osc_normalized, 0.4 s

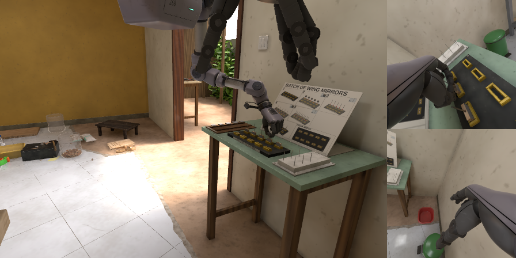R 455 -447 374, -8 16 -98, 93 37 -1, 96, tips 15 -12 123, 26 105 124, 5 106 125, -16 106 122, -40 102 103. L 373 303 30, 12 -4 -99, -74 66 -12, 0, tips 15 -40 107, 21 -52 109, 5 -45 63, -12 -43 55, -28 -40 51. Base. Camera 540 -743 384, -46 83 -30, 87 49 1

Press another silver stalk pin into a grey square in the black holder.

[0.000, 0.000, 0.000, 0.000, 0.000, 0.000, -1.00, 0.000, 0.000, 0.000, 0.000, 0.000, 0.000, 0.000, 0.000, 0.000, 0.000, 0.000, 0.000, 0.000, 0.000, 0.000, 0.020, 0.003, 0.039, 0.000, 0.000, 0.000, 1.00, -0.031, 0.119, 0.061, 0.006, -0.106, 0.086, 0.000, 0.000, 0.000, 0.000, 0.000, 0.000, 0.000, 0.000, 0.000, 0.000, 0.000, 0.000]
